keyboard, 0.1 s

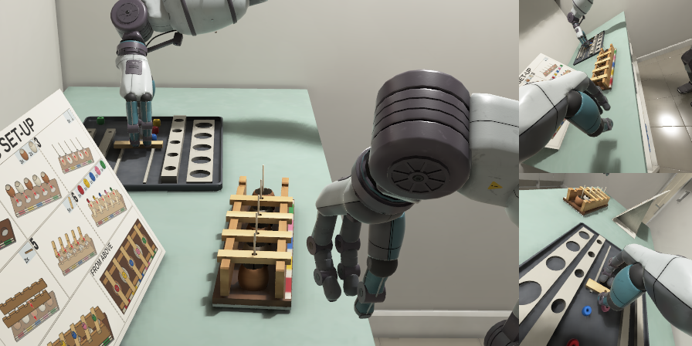R -245 519 1464, 0 100 -1, 5 -1 -100, 25, tips 21 35 153, 34 80 154, 9 81 155. L 110 417 678, 0 100 0, 40 0 -92, 20, tips 21 -38 153, 30 -78 155, 6 -78 154. Base. Camera 559, 1 38 92, 100 -2 0

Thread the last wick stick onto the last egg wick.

R> d1 f3
